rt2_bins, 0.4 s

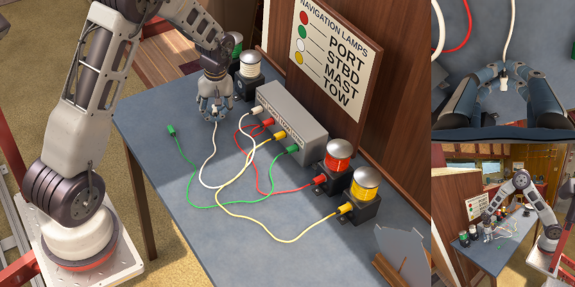R 759 210 22, 1 4 -100, -92 39 0, 0, tips 18 -5 148, 18 10 148, -18 13 146, -18 -12 145. Base. Camera 238 -765 1100, 32 60 -74, 87 -48 -2

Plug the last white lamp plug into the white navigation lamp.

0 133 135 155 125 129 57 255 128 128 128 128 128 128 128 128 128 128 128 128 128 128 128
